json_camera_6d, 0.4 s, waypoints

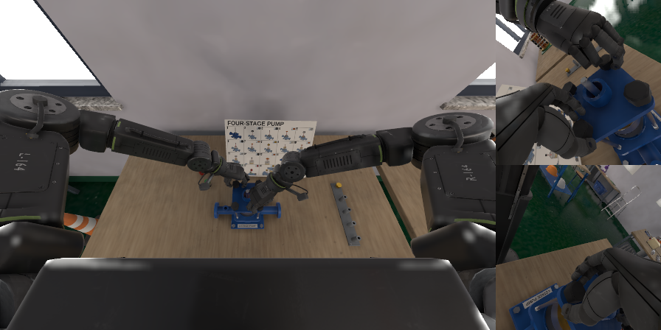R 44 144 576, 0 53 85, -89 38 -24, 34, tips 12 16 104, 20 62 105, 6 63 105, -8 34 54, -18 33 49. L -42 73 621, 0 55 83, -99 9 -6, 34, tips 13 -16 105, 20 -63 106, 5 -63 105, -8 -33 53, -18 -33 49. Base. Head 0 57. Camera 1589, 0 -54 -84
{"right": {"position": [0.044, 0.144, 0.576], "rotation": [0.453, 0.754, -0.476, -0.892, 0.384, -0.240], "gripper": 0.034, "thumb": [0.012, 0.016, 0.104], "index": [0.020, 0.062, 0.105], "middle": [0.006, 0.063, 0.105], "ring": [-0.008, 0.034, 0.054], "little": [-0.018, 0.033, 0.049]}, "left": {"position": [-0.042, 0.073, 0.621], "rotation": [0.106, 0.829, -0.549, -0.994, 0.089, -0.058], "gripper": 0.034, "thumb": [0.013, -0.016, 0.105], "index": [0.020, -0.063, 0.106], "middle": [0.005, -0.063, 0.105], "ring": [-0.008, -0.033, 0.053], "little": [-0.018, -0.033, 0.049]}, "base": [0.000, 0.000, 0.000], "head": [0.000, 0.999]}

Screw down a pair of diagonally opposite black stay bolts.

{"right": {"position": [0.042, 0.143, 0.576], "rotation": [0.888, 0.386, -0.250, -0.460, 0.750, -0.476], "gripper": 0.029, "thumb": [0.013, 0.020, 0.104], "index": [0.020, 0.058, 0.105], "middle": [0.006, 0.058, 0.105], "ring": [-0.008, 0.034, 0.055], "little": [-0.018, 0.033, 0.050]}, "left": {"position": [-0.047, 0.072, 0.623], "rotation": [0.672, 0.624, -0.400, -0.741, 0.561, -0.370], "gripper": 0.028, "thumb": [0.013, -0.022, 0.105], "index": [0.019, -0.056, 0.106], "middle": [0.005, -0.059, 0.106], "ring": [-0.008, -0.033, 0.056], "little": [-0.018, -0.033, 0.050]}, "base": [0.001, 0.000, 0.000], "head": [-0.001, 0.999]}
